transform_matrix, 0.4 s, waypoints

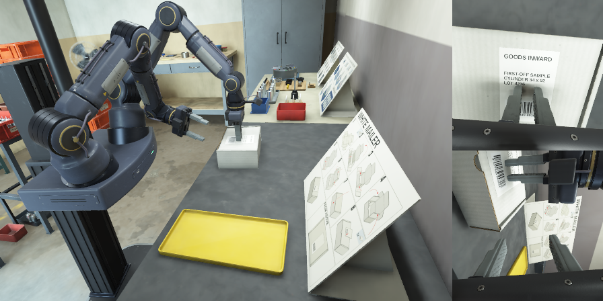R 376 110 155, 89 -32 -33, 34 -3 94, 60. L 505 176 91, 1 0 -100, -8 -100 0, 16. Base. Camera 582 -805 541, -12 88 -46, 99 9 -9
right matrix: 0.313 0.339 0.887 0.376 0.946 -0.027 -0.324 0.110 -0.086 0.940 -0.329 0.155; gripper: 0.060
left matrix: 0.997 -0.083 0.008 0.505 -0.083 -0.997 -0.001 0.176 0.008 0.000 -1.000 0.091; gripper: 0.016
base: 0.000 0.000 0.000

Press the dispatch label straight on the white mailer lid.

right matrix: 0.318 0.339 0.885 0.376 0.944 -0.026 -0.329 0.110 -0.088 0.940 -0.328 0.156
left matrix: 0.997 -0.083 0.004 0.465 -0.083 -0.997 0.000 0.180 0.004 0.000 -1.000 0.091
